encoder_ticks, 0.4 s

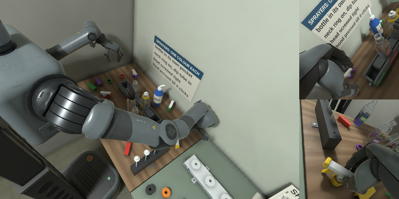R joints 35 42 -34 46 88 -93 -128, 491 -393 56, 0 0 -100, -53 85 0, 13, tips 17 34 122, 25 63 124, 6 64 124, -14 59 121. L joints 12 31 -14 115 42 -79 -8, 549 185 253, 0 0 -100, -77 64 0, 42, tips 17 -18 123, 26 -76 125, 6 -76 124, -15 -76 121. Torso joints 785. Base. Camera -6 -488 907, 54 35 -77, 63 -77 9
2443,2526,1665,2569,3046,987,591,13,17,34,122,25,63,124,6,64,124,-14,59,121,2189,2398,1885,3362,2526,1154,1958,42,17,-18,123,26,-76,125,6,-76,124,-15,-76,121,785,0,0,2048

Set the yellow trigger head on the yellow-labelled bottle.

2368,2601,1726,2822,3081,974,790,0,20,51,116,24,51,120,6,59,122,-14,59,121,2187,2399,1887,3364,2527,1153,1957,41,17,-18,123,26,-75,124,6,-75,125,-16,-76,121,785,0,0,2048
